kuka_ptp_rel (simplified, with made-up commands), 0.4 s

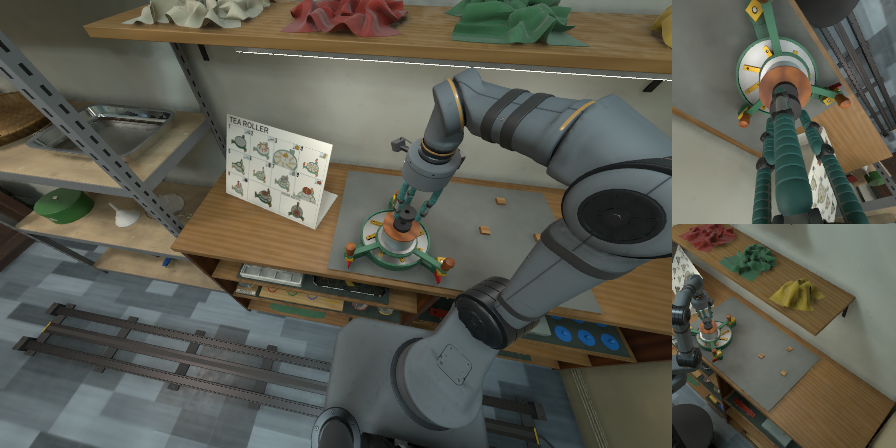R joints 37 -73 -2 103 -29 88 102, 426 62 211, 10 0 -99, -99 1 -10, 48. Torso joints 690. Base. Camera 13 182 675, 58 11 -81, 18 -98 0

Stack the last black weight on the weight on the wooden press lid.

PTP_REL {A1 0.41, A2 -0.83, A3 -0.12, A4 2.55, A5 0.95, A6 -3.72, A7 2.12}
GRIP(38.7)
